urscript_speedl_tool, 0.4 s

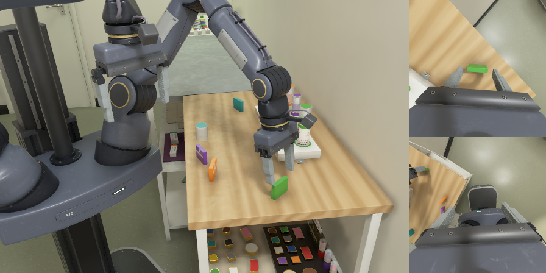R -140 254 603, 0 100 0, -77 0 -64, 110. L 159 494 707, 12 99 -12, -73 0 -69, 70. Base. Camera 564, -3 48 88, 100 5 0

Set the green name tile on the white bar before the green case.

speedl(in_tool([0.000, 0.000, 0.000, 0.00, 0.00, 0.00]), a=5) # right
rq_move(0) # right
speedl(in_tool([-0.010, -0.001, 0.058, 0.00, 0.02, 0.00]), a=5) # left
rq_move(186) # left
set_base([0.000, 0.000, 0.000])
